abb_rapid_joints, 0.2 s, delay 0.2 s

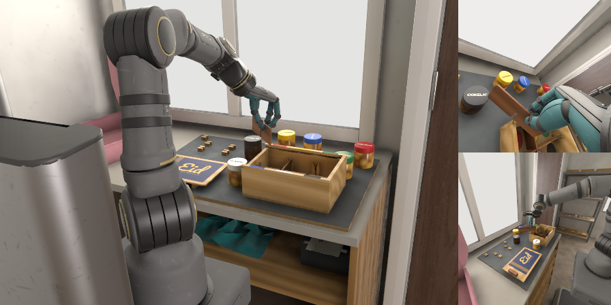R joints -49 10 -41 104 -33 49 76, 510 7 138, 5 1 -100, 67 -74 2, 0, tips 12 33 104, 20 44 106, 5 45 105. Torso joints 472. Base. Camera -398 -376 500, 81 43 -40, 45 -89 -6
MoveAbsJ [-48.8,9.8,-40.5,104.4,-32.7,49.3,76.4], vmax, fine, tool0;
g_MoveTo 0.0;
Set_thumb [12.2,33.3,104.1];
Set_index [20.2,43.8,105.8];
Set_middle [4.6,44.6,105.2];
Set_torso [472.1];
Set_base [0.0,0.0,0.0];

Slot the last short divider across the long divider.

MoveAbsJ [-49.4,4.9,-44.5,109.6,-39.6,58.7,93.5], vmax, fine, tool0;
Set_thumb [13.7,44.4,100.0];
Set_index [18.5,37.5,103.5];
Set_middle [4.4,38.8,102.2];
